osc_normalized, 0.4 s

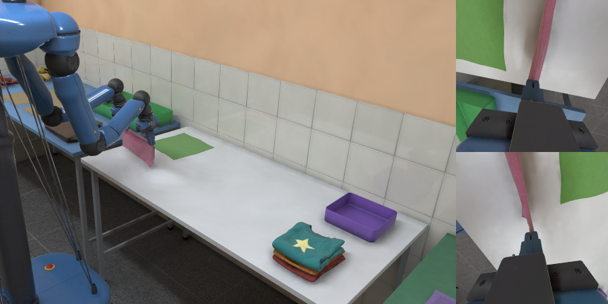R 519 -128 140, 21 -2 -98, 97 -9 21, 2. L 541 110 140, 21 -1 -98, -97 8 -21, 2. Base. Camera -638 -1684 953, 67 62 -40, 69 -72 5

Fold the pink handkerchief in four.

[-0.022, -0.153, 0.017, -0.010, -0.022, -0.180, 1.00, 0.155, -0.177, 0.014, -0.016, -0.017, -0.201, 1.00, 0.000, 0.000, 0.000]
